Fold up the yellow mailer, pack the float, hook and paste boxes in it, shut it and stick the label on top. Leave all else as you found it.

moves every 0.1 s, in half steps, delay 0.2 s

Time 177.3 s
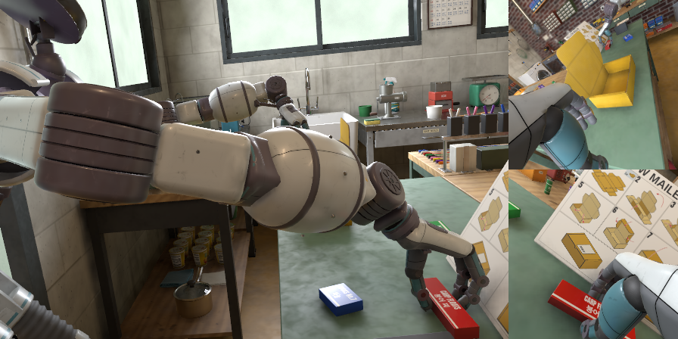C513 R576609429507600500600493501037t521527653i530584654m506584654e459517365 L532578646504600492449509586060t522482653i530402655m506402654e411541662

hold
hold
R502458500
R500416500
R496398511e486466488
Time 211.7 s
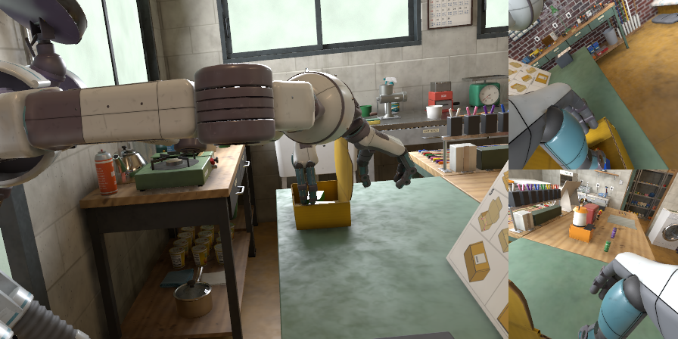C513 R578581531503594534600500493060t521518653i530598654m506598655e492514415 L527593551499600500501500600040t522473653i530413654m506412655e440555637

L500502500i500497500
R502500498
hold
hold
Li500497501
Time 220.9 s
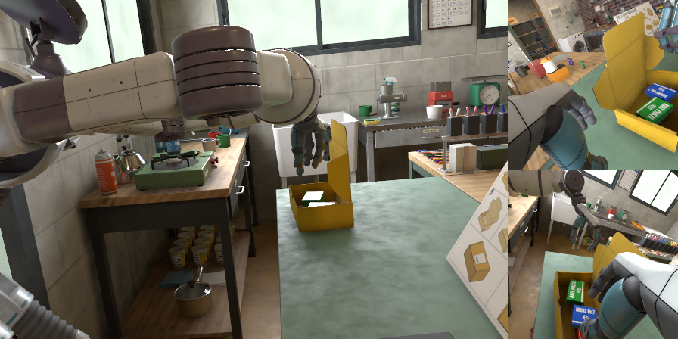C513 R530570549491598518551489585040t521528653i530588655m506589654e489503408 L547582625493597475413507549060t521482653i530402654m505402655e418545657

R495534594490468491500e527520601 L578498479495464505500
R495532592492468489500e524526606 L575498477495464505500
R495534590492470489500e517528603 L573498476497464505500
R494534586492470491500e511526602 L566498471496468503500
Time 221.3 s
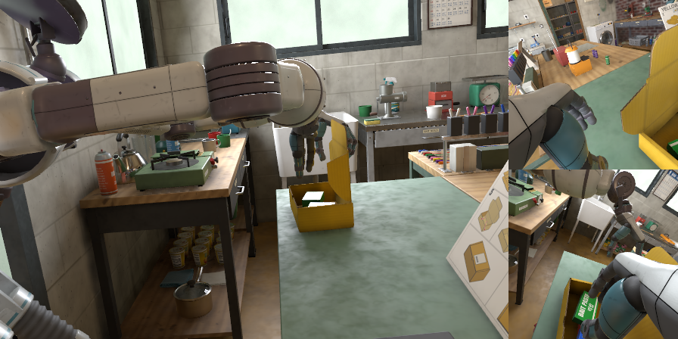C513 R529578571494600507525495597041t521528653i530588655m506589654e498509436 L565581621496595468402503521060t521482653i530402654m505402655e431543649

R495534578493474493500 L554496461496474503500
R496542549495484495500 L527502445
R497544521 L507502434502496500500
R500526502 L498500452
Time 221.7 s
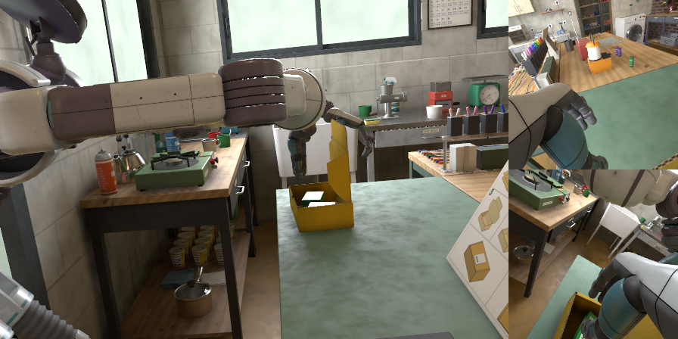C513 R528586588499600500505500600041t521528653i530588655m506589654e499516455 L578581614500593464400499499060t521482653i530402654m505402655e439542642

hold
hold
hold
L500502500
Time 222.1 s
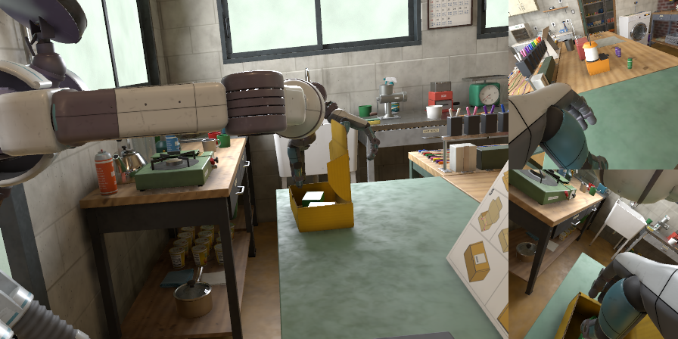C513 R528591589500600500504500600041t521528653i530588655m506589654e499518456 L578581606500594466400500499060t521482653i530402654m505402655e439542642

hold
R498498498
R496496499
hold
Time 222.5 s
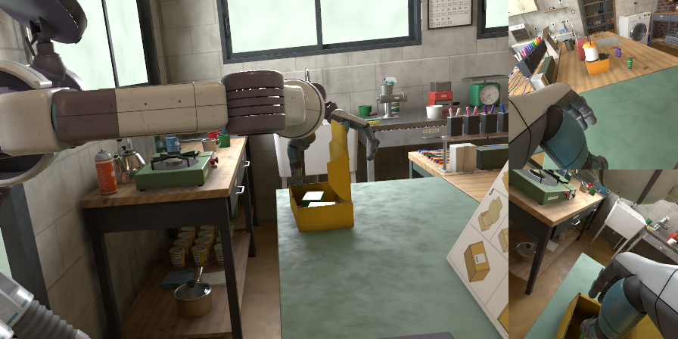C513 R528591589500600500504500600041t521528653i530588655m506589654e499518456 L578581607500594466400500499060t521482653i530402654m505402655e439542642

hold
hold
R500504500
R500512500
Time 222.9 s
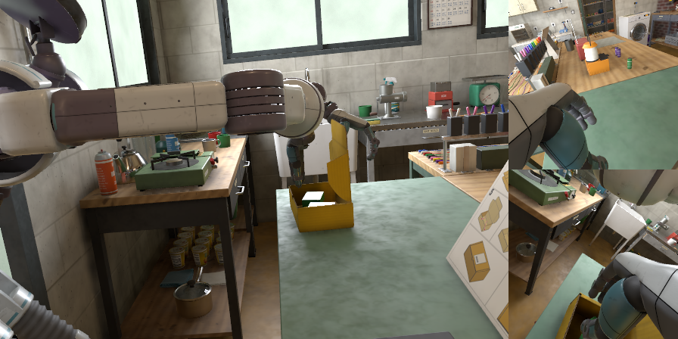C513 R528590589500600500504500600041t521528653i530588655m506589654e499517456 L578581607500594466400500499060t521482653i530402654m505402655e439542642

R500518500
R500522500
R502522498
R501524496m500501502
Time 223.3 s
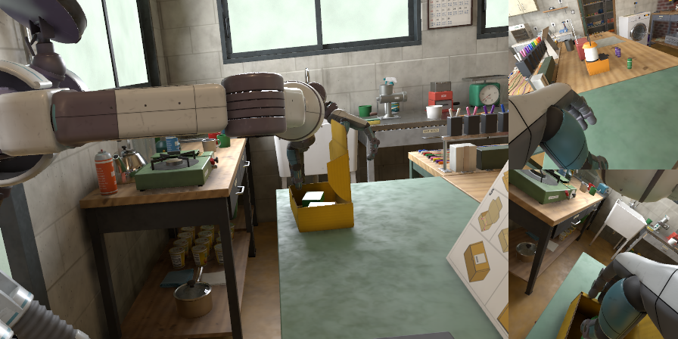C513 R527593589500600501504499600040t521528653i530588655m506587653e499519456 L578581606500594466400500499060t521482653i530402654m505402655e439542642

R501524496
R501526496
R501528496m499502503
R501528496m499503504
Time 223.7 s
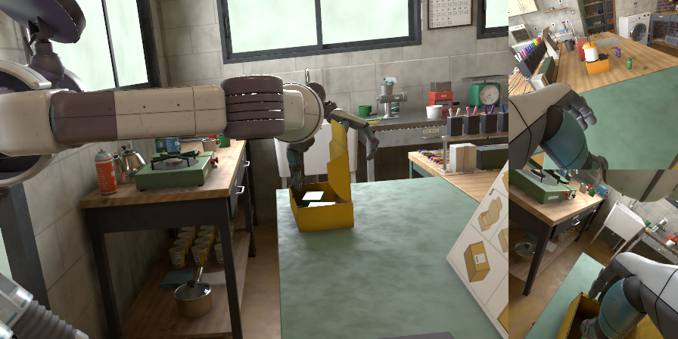C513 R527593589501600502504498600039t521528653i530588655m506586652e499520455 L577581606500594466400500499060t521482653i530402654m505402655e439542642

hold
R501530496494500503500m500504505
Rm500505505
Rm500506506
Rm499508506
hold
Rm499509506
Rm500510506 L496504503
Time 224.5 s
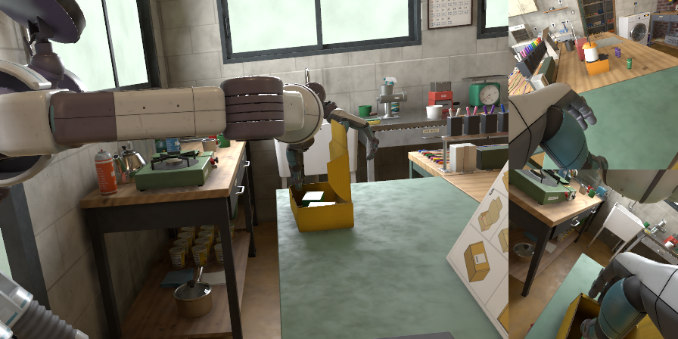C513 R527593589502600503504497600039t521528653i530588655m506585653e499520455 L577580606501594466400500499060t521482653i530402654m505402655e439542642

L470504505
Rm499511505 L444504505496498501500e443504550
R501532496m499511505 L432504507490500500500e434508555
Rm499512505 L436506505486500500500
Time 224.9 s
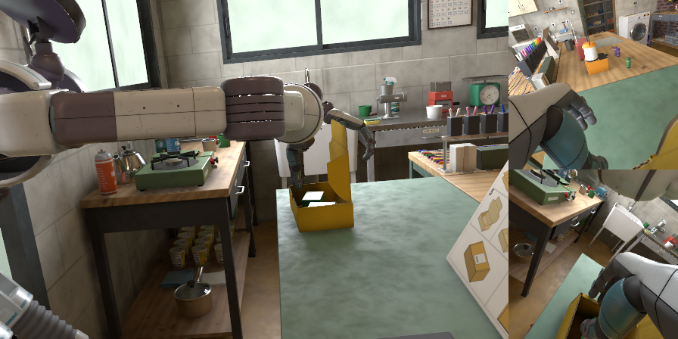C513 R527593589501600503504497600039t521528653i530588655m506586654e499520455 L573581606501594466400500499060t521482653i530402654m505402655e437543644

Rm499512505 L448508494484500501500
Rm499512505 L461506484482502501500
Rm499513505 L471506474482502501500
Rm499513505 L480506467482500501500t501504500
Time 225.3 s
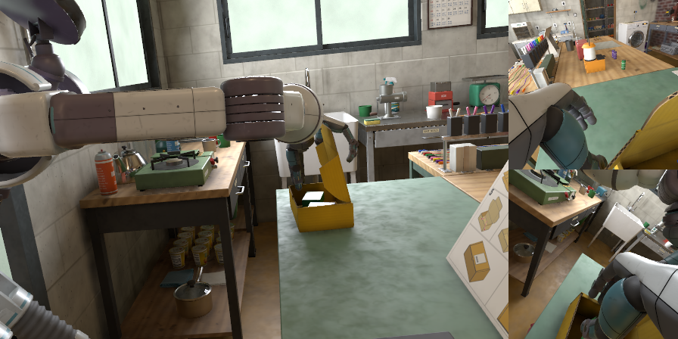C513 R527593589501600503504497600039t521528653i530588655m506586654e499521455 L560581605502590457400501498058t521480653i530402654m505402655e423545654

R504530497m499514505 L490506461480500501500
L497508460478500502500t502500501i500502501m500503500
L502508465480500501500t502497501i500505501m500505500
Rm499514505 L504508473484500501500i500505500
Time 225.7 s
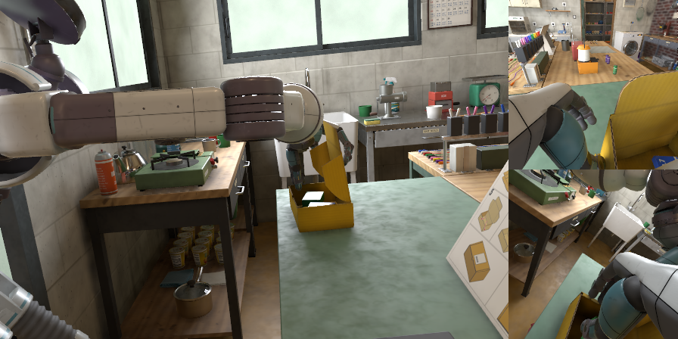C513 R527593589501600503504497600040t521528653i530588655m506587654e499521455 L555580596501583444400501498057t519480653i530402655m505403655e419551656

L505508479486500500500t502496500m500501500e499508496
L507508481488500500500t503491499i500505499m500503499
L508508485488500500500t503490498i500506499m500504499
Rm499514505 L506510487490500502500t502496500i500502500m500502500
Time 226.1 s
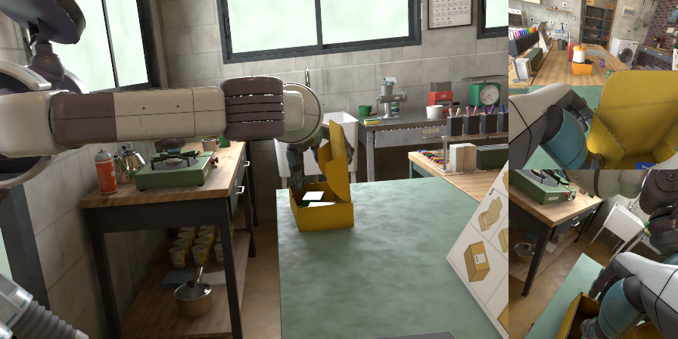C513 R527593589501600503504497600040t521528653i530588655m506588654e499520455 L555580591501577436400501499049t519476653i530408655m505407654e418553655

L508506489490498502500t502498500i500501500m500502500
Rm499515505 L510504488492498499500t501498500i500501500m500502500
L509506490492500499500i500502500
L507508493492500501500t502497500i500502500m500502500
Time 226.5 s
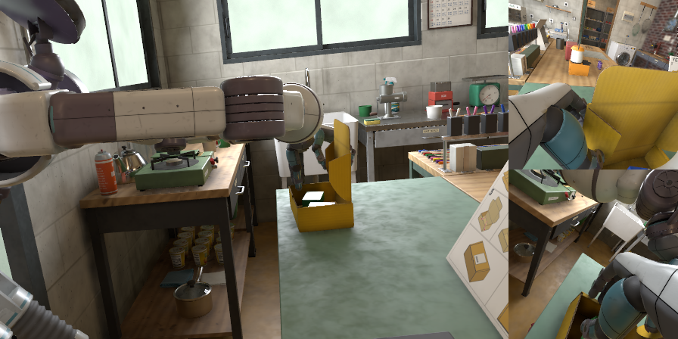C513 R527593589501600503504497600040t521528653i530588655m506588654e499520455 L556581588501572430400500498039t520470652i530412654m506411654e419556653

L507508495492500501500t502497500i500502500
L507506495492500499500t502497500m500502500
L507506495492500499500t501497500i500502500
L509508494494498501500t501496500i500502500m500502500
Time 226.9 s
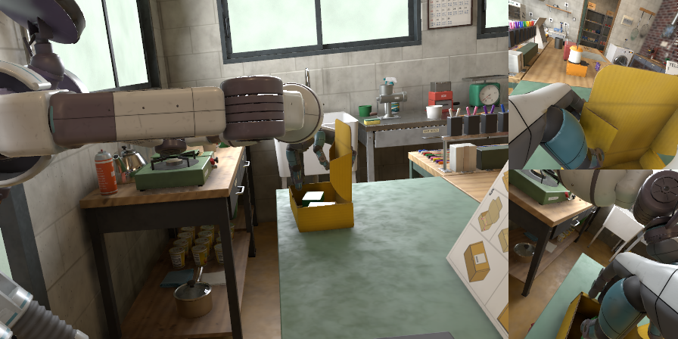C513 R527593589501600503504497600040t521528653i530588655m506588654e499520455 L556581586501568427400500499035t521469652i529414654m506412654e419557652

L509508494494498501500t501495499i500503499m500502500
L508508497494500501500t501494499i500503499m500503500
Rm499515505 L506506499t501493499i500504500m500503500
R502532500 Lt501494499i500503500
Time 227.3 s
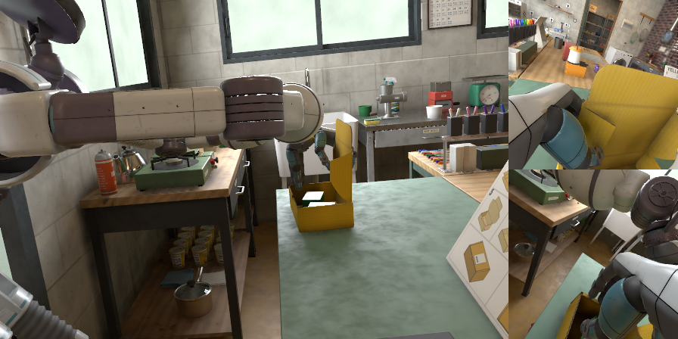C513 R527593589501600503504497600040t521528653i530588655m506588654e499520455 L557581584501564424400500498028t521465652i529417653m506415654e419560651

Lt501493499i500504500m500503500
L505504503t501495499
L503504506502500500500t501493498i500504499m500503499
L501504508506500499500t501493498i500503499
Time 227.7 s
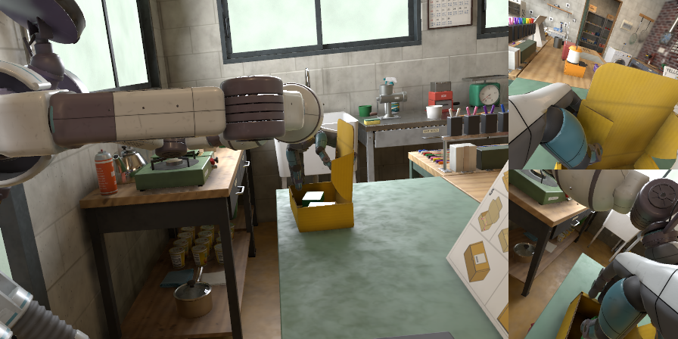C513 R527593589501600503504497600040t521528653i530588655m506588654e499520455 L557581584501564423400500498020t521460652i529421653m506418654e420560651

L500504510508500501500t501492498i500504499m500504499
L498504512508500501500t501494499m500502500
Rm498515506 L497504517510500500500t500501501i500499501m500499501
L495504519512500502500t499511502i500493501m500494501
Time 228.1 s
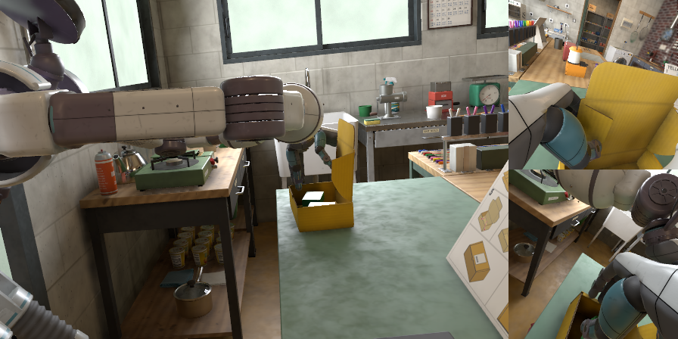C513 R527593589501600503504497600041t521528653i530588655m506589654e499520454 L556581585502567426400501498011t522455650i529424653m506422653e419559652

L496502523512500502500t499515502i500490501m500492501
L497502529514500502500t499509502i500496501m500498501
L499504541516500501500t500508502i500496501m500497501
L500502551518500501500t500509501i500495500m500495500e494472515
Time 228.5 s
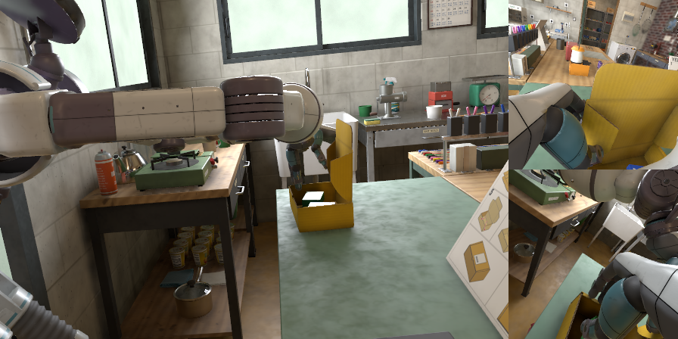C513 R527592589501600503504497600040t521528653i530588655m505588655e499520454 L554581589501574433400500498030t521466652i529416654m506416654e418556654

L501502557520500501500t500510500i500492500m500492500e494470515
Rm499516505 L503500552518500501500t500505499m500494500
R504532499 L503504532
Lt501499500
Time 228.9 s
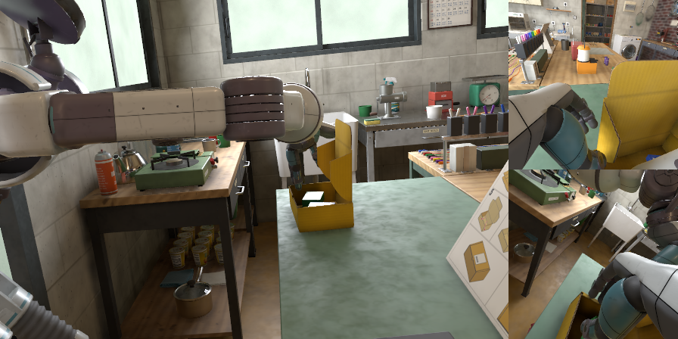C513 R527592589501600503504497600040t521528653i530588655m505588655e499520454 L553580600501583444400500498047t521477654i530410655m506410655e416550657

hold
hold
hold
hold
L507508503
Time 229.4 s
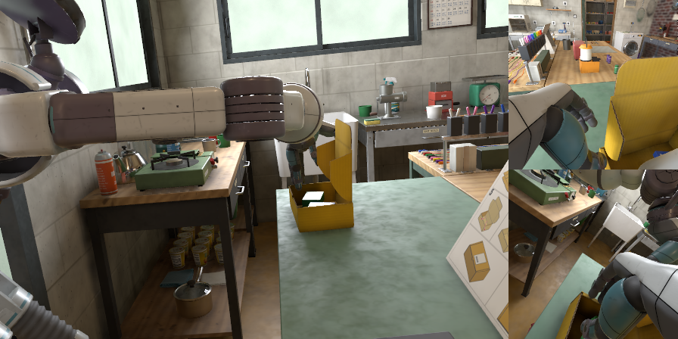C513 R527592589501600503504497600040t521528653i530588655m506589655e499520454 L553580602501584446400500498048t522476653i530408655m506408655e416549658

L509510503
Rm499515504
hold
L505506503
hold
R502524500t500498500i500502500m499517504
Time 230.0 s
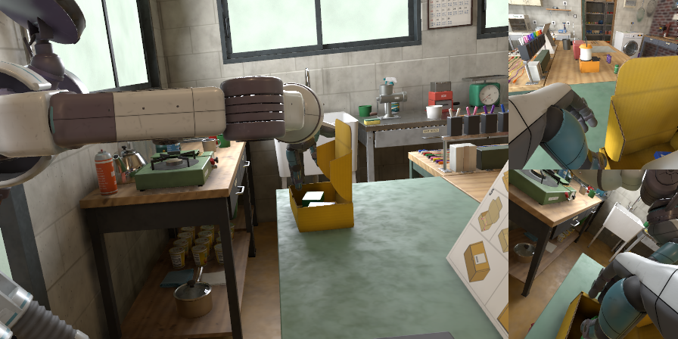C513 R527593589501600503504497600041t521528653i530588655m506589654e499520454 L553581603501584446400500498048t522476653i530408655m506408655e416549657

R504488497495502505500t500495500i500505500m499521504
R503450493495508505500m499521504e501462496
R504418485499516506500m500501499e500442478
R501410471503524508500m501488497e497438460 L495500497502500502500t500501500i500499500m500499500
R502416461505530507500m501486497e493440446 L487512484504500512500t500504500i500495500m500495500
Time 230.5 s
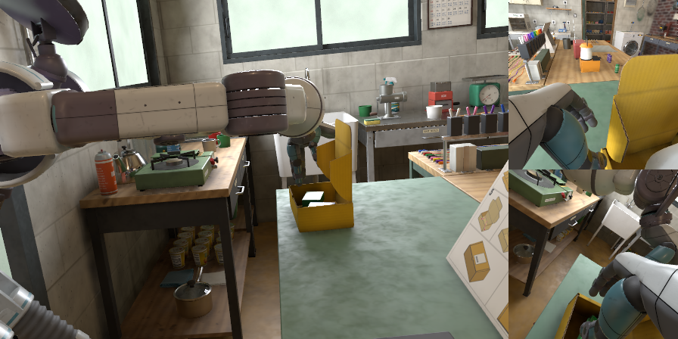C513 R528584587499600502510499600057t521523653i530593655m505608658e499514452 L554582603501584445400500498048t522476653i530408655m506408655e416550658

R505418459508534509500e491440445 L481530473506500521500t500508500i500492500m500492500
R508424460508534509500m500496499e489444447 L481544473506500523500t500510500i500490500m500490500
R508426462506534509500e488442449 L487544480505502519500t500511500i500490500m500489500
R504424463506534509500e484444452 L492540489502502512500t500511500i500489500m500489500
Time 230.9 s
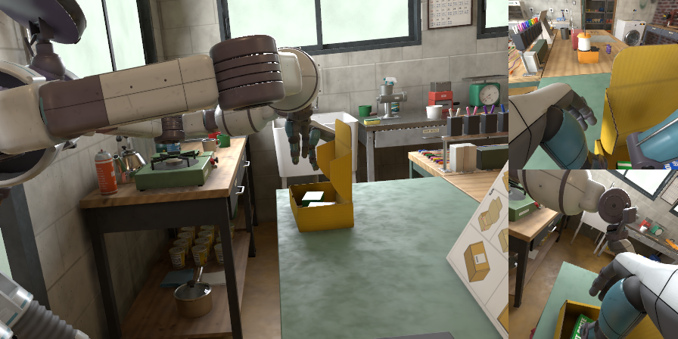C513 R529566579494600508533495594051t521523653i530593655m506594655e497501440 L550587599491585448401488498064t521484654i530400655m505400655e419549656

R502420463508532509500e482448450 L495536497t500510500i500490500m500490500
R504420461507532507500e481448457 L498522500
R506428461505534507500e479450459
R510434464506534509500e480456465
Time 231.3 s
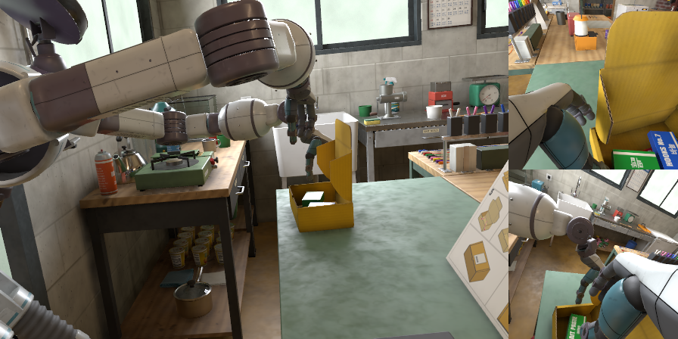C513 R529549571491598515556493583050t521523653i530593655m506593654e494489430 L549594598486585449401483499088t521496654i530387655m505387655e420550655

R516444465506532509500e483466470
R525460469506532509500e486476474
R534474470507532507500e489482480
R542488473507532507500e491488485
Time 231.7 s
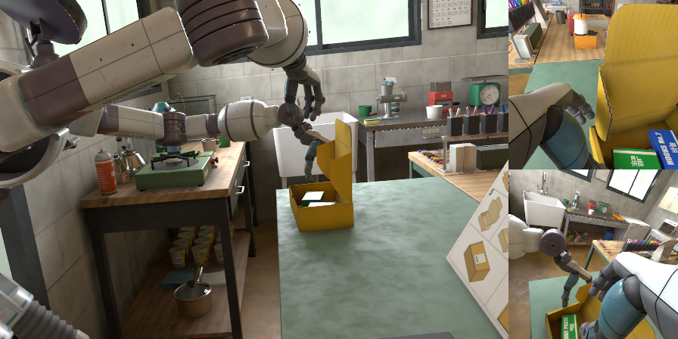C513 R532537564489597521573493568050t521523653i530593655m506593654e490483424 L549594597486585449401483499090t521497654i530387655m505387655e420550655

R546494474506532509500e494492491
R549498476506534509500e497496494
R549498476507534507500e497496494
R549500476507534507500e498494498
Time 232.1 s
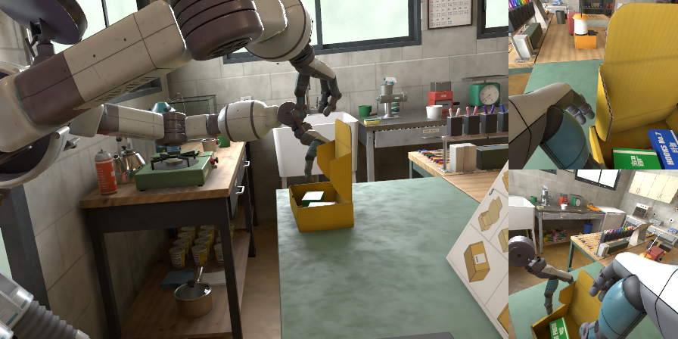C513 R541534559489595529587496549050t521523653i530593655m506593654e489480420 L549594597486585449401483499090t521497654i530387655m505387655e420551655

R549502476505534507500
R549498476505534507500
R547500476505532507500
R545504478505532507500
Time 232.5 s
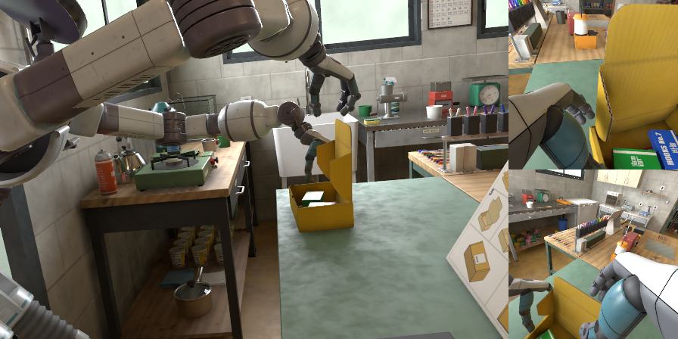C513 R553534553492592537598500522050t521523653i530593655m506593654e488479420 L549594597486585449401483499090t521497654i530387655m505387655e420550655

R540508483505528507500
R524524498505518503500e506506513
R510538513502508500500t500501500i500498500m500498500e509510519
R502548522t500505500i500494500m500495500e510512521
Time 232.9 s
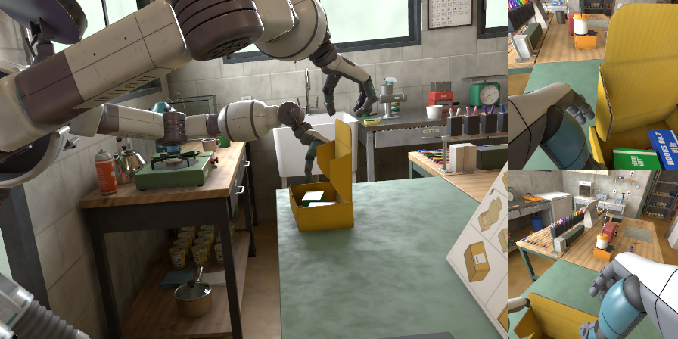C513 R561536550495590542600504503050t521523653i530593655m506593654e489480421 L549594597486585449401483499090t521497654i530387655m505387655e420550655

R498546523t500508500i500491500m500492500
R497548521t500510500m500490500
R497542519t500505500i500494500m500495500
R498526512t500503500i500496500m500495500
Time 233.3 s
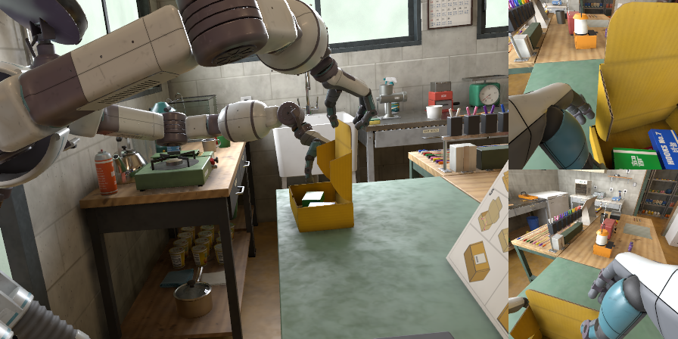C513 R561546555496590542600504502034t521530653i530585655m506585655e491484425 L549594598486585449401483499090t521497654i530387655m505387655e420550655

Rt500503500
Rt500503499i500498499m500498499
Rt500501500i500499500m500499500
Rt500501500
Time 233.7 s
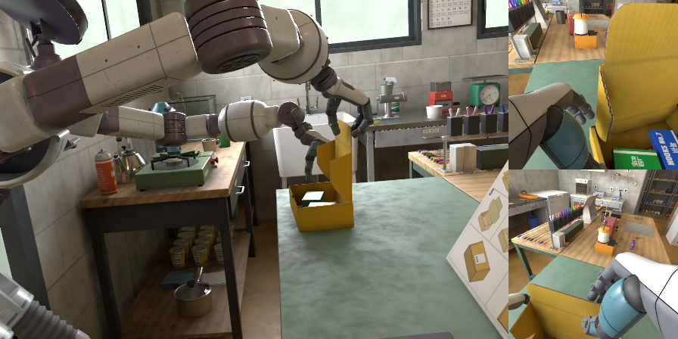C513 R561549557496590542600504502026t522534653i530580654m506580654e492486427 L549594598486585449401483499090t521497654i530387655m505387655e420550655

Rt500506499i500496499m500498500
Rt500501500i501500500m500501500 L498500500
Ri500501500m500501500 L496496499
hold
